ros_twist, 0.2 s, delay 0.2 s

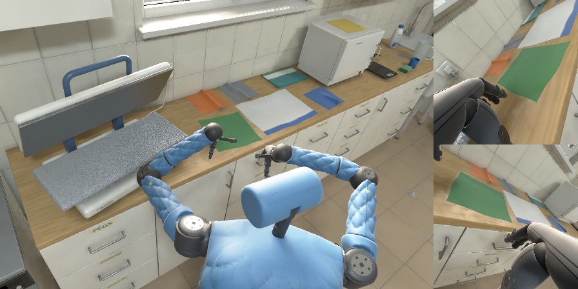R 590 19 952, 7 3 -100, 99 8 7, 96, tips 17 -13 122, 29 106 123, 6 107 125, -18 107 121. L 605 278 986, 9 7 -99, -98 -19 -10, 96, tips 17 13 122, 29 -106 123, 6 -107 125, -18 -107 121. Camera -408 176 1911, 74 5 -67, 16 -98 10

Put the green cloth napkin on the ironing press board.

right_twist: {linear: {x: 0.126, y: 0.011, z: -0.034}, angular: {x: 0.15, y: -0.41, z: 0.46}}
right_gripper: {position: 0.096}
right_thumb: {thumb_x: 0.000, thumb_y: 0.000, thumb_z: 0.000}
right_index: {index_x: 0.000, index_y: 0.000, index_z: 0.000}
right_middle: {middle_x: 0.000, middle_y: 0.000, middle_z: 0.000}
right_ring: {ring_x: 0.000, ring_y: 0.000, ring_z: 0.000}
left_twist: {linear: {x: 0.033, y: -0.037, z: -0.038}, angular: {x: 0.00, y: -0.03, z: 0.13}}
left_gripper: {position: 0.096}
left_thumb: {thumb_x: 0.000, thumb_y: 0.000, thumb_z: 0.000}
left_index: {index_x: 0.000, index_y: 0.000, index_z: 0.000}
left_middle: {middle_x: 0.000, middle_y: 0.000, middle_z: 0.000}
left_ring: {ring_x: 0.000, ring_y: 0.000, ring_z: 0.000}
